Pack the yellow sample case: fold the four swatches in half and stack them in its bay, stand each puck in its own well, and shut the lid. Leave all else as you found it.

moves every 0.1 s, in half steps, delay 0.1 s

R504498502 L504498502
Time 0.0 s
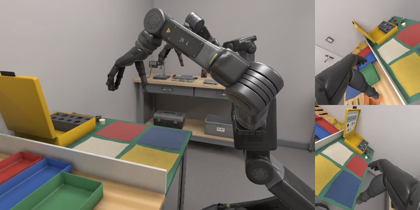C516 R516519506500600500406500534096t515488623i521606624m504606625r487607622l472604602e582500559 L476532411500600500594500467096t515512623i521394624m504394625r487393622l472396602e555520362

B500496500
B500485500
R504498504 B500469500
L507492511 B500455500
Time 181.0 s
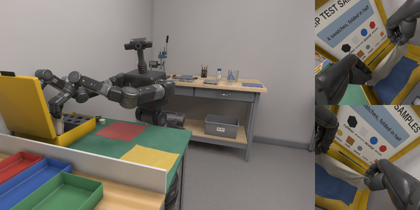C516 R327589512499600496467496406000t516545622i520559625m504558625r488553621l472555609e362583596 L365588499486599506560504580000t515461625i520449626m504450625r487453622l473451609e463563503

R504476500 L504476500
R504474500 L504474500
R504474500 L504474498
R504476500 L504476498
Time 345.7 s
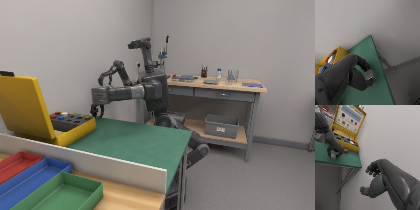C516 R391579660486596477427474436048t515515624i521578625m504579625r487579621l473581609e439603721 L392622590500600500599500486023t514475624i524437626m507435625r490460559l479460553e424563508

L500478498
L500464496r499499498l500499498
L501458494
L499458492
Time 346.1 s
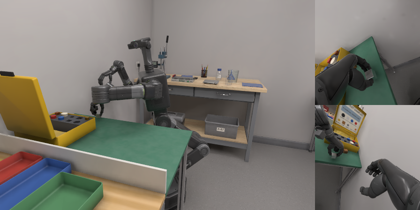C516 R391579660486596477427474436048t515515624i521578625m504579625r487579621l473581609e439603721 L392617590500600499599500486023t514475624i524437626m507435625r490458557l478459551e424560507

L497458490t503487497r500498499
L493462485502502500500e512474485
L490462479
L487462471500502498500
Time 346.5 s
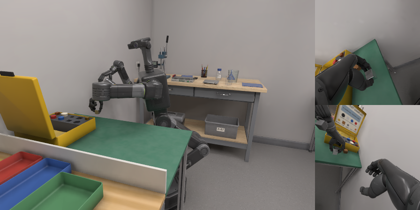C516 R391579660486596477427474436048t515515624i521578625m504579625r487579621l473581609e439603721 L391609587500600500599501486023t515475625i524437626m507436625r490457556l478459551e427556504

L484460462500502500500
L480462456500504500500
L475464449
L472468443500504500500
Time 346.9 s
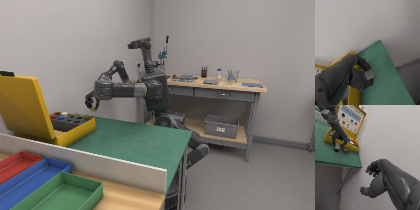C516 R391579660486596477427474436048t515515624i521578625m504579625r487579621l473581609e439603721 L386602578500600500599500484023t515475625i524437626m507436625r490457556l478459551e432553497

L472470441
L472476439500504500500
L472482441500504500500e534496467
L472488443500504500500i498509497m499504499l500499500
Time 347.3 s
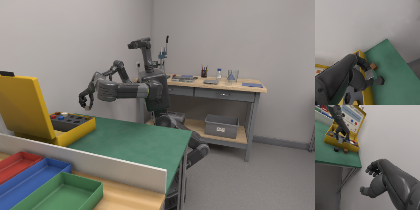C516 R391579660486596477427474436048t515515624i521578625m504579625r487579621l473581609e439603721 L380597566500600500598500481023t515475625i524437626m507436625r490457556l478459551e439552490

L472494443500504502500
L472500441
L472500441500504500500
L472498439500504500500
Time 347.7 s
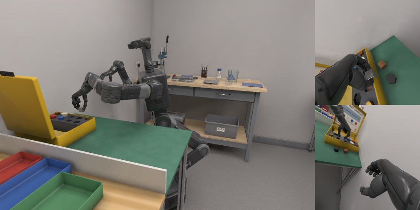C516 R391579660486596477427474436048t515515624i521578625m504579625r487579621l473581609e439603721 L374597554500600500598500478023t515475625i524437626m506436625r490457556l478458551e444554485

L472498441500504500500
L474498443500504500500
L475500449500504502500
L478500456500504502500
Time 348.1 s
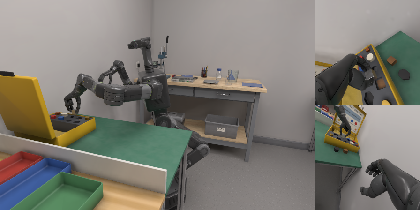C516 R391579660486596477427474436048t515515624i521578625m504579625r487579621l473581609e439603721 L367597542500600500597500475023t515475625i524437626m506436625r490457556l478458551e448556482

L482500462
L485502468e504500496
L489504475e504500496
L492512479500502500500t501487497m500503499e502504498
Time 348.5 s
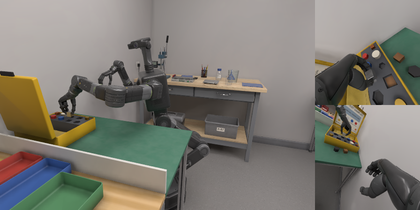C516 R391579660486596477427474436048t515515624i521578625m504579625r487579621l473581609e439603721 L364598536500600500597500474023t515475625i524437626m506436625r490457556l478458551e449557481

L495522485e502508498
L499524492
L500512496
L500500498
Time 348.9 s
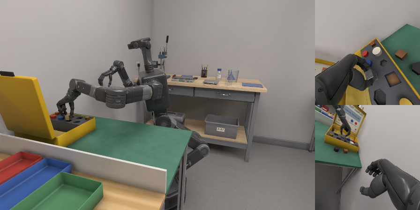C516 R391579660486596477427474436048t515515624i521578625m504579625r487579621l473581609e439603721 L363602534500600500596500473023t514475624i524437626m506435625r490457556l478458551e450558480

hold
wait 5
L504500500
L504502500
L504504500
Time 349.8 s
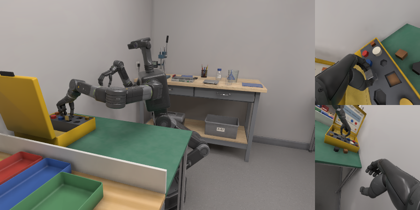C516 R391579660486596477427474436048t515515624i521578625m504579625r487579621l473581609e439603721 L363603534500600500596500473023t514475624i524437626m506435625r490457556l478458551e450558480

hold
hold
L502498498
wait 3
L502498498
L501498494
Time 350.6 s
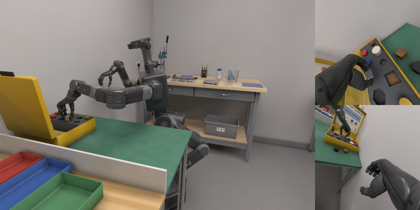C516 R391579660486596477427474436048t515515624i521578625m504579625r487579621l473581609e439603721 L363603534500600500596500473023t514475624i524437626m506435625r490457556l478458551e450559480

hold
hold
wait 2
L502500500
L502506500
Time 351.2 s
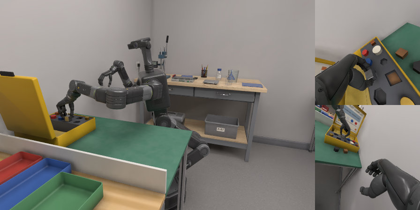C516 R391579660486596477427474436048t515515624i521578625m504579625r487579621l473581609e439603721 L363603533500600500596500473023t514475624i524437626m506435625r490457556l478458551e450559480

L502510500
L502508498
hold
hold
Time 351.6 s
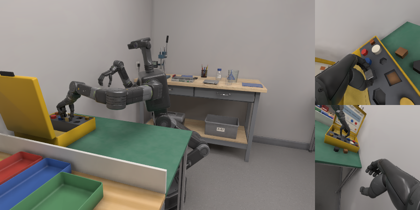C516 R391579660486596477427474436048t515515624i521578625m504579625r487579621l473581609e439603721 L363605533500600500596500473023t514475624i524437626m506435625r490457556l478458551e451560480

hold
L502504500
L502510500t502491498i499507498m500502499
L502510500t501497500i500502500m500501500
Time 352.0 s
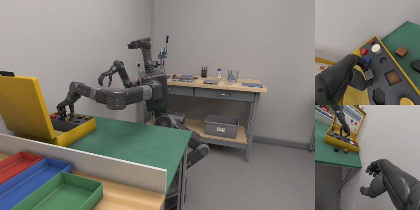C516 R391579660486596477427474436048t515515624i521578625m504579625r487579621l473581609e439603721 L363607533500600500596500473024t514475624i524437626m506435626r490457556l478458551e450560480

Lt500501500i500499500m500499500
Lt500501500i500498500
Lt500501500i500498500m500498500
Lt500502500i500497500m500497500
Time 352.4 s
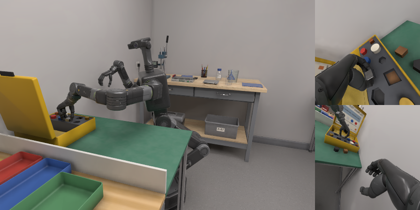C516 R391579660486596477427474436048t515515624i521578625m504579625r487579621l473581609e439603721 L363607533500600500596500473027t514477625i524435626m506434626r490457556l478458551e451560480

Lt500505500i500493500m500494500r500501501l500501501
Li500491500r500500503
Lt501504500i500492500m500497500r500501505l500501504
Li499495499r500503505l501502506
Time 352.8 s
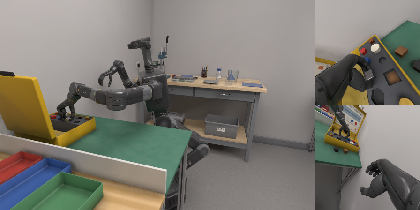C516 R391579660486596477427474436048t515515624i521578625m504579625r487579621l473581609e439603721 L363607533500600500596500473038t514481625i524428626m506429626r490457559l478459552e450560480

Lt501501499r500502506
Lr500500503l500500503
Lt500497499i500499500m500501499r500500504l501500503
Lt500492499i500502500m500503499r500500502l501500501
